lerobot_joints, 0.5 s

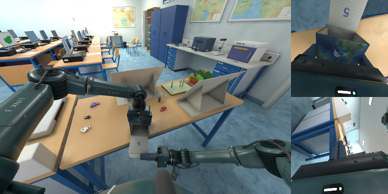R joints 62 28 -122 88 -147 -45 -66, 317 58 4, -14 99 0, 9 1 100, 2. L joints 95 26 -112 93 -86 70 -108, 470 100 64, 0 1 -100, -11 99 1, 102. Torso joints 380. Base. Camera 114 13 523, 79 12 -60, 15 -99 0
{"right_j1.pos": 61.6, "right_j2.pos": 27.7, "right_j3.pos": -122.0, "right_j4.pos": 87.8, "right_j5.pos": -147.3, "right_j6.pos": -45.0, "right_j7.pos": -66.4, "right_grip.pos": 2, "left_j1.pos": 95.2, "left_j2.pos": 25.6, "left_j3.pos": -112.3, "left_j4.pos": 92.8, "left_j5.pos": -85.9, "left_j6.pos": 70.3, "left_j7.pos": -108.0, "left_grip.pos": 93, "t1.pos": 380.2, "forward.pos": 0.0, "left.pos": 0.0, "turn_left.pos": 0.0}

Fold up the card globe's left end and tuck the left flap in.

{"right_j1.pos": 69.9, "right_j2.pos": 23.9, "right_j3.pos": -131.9, "right_j4.pos": 89.3, "right_j5.pos": -134.6, "right_j6.pos": -48.5, "right_j7.pos": -21.6, "right_grip.pos": 0, "left_j1.pos": 94.4, "left_j2.pos": 25.9, "left_j3.pos": -112.5, "left_j4.pos": 92.4, "left_j5.pos": -86.0, "left_j6.pos": 69.6, "left_j7.pos": -108.7, "left_grip.pos": 87, "t1.pos": 379.7, "forward.pos": 0.0, "left.pos": 0.0, "turn_left.pos": 0.0}
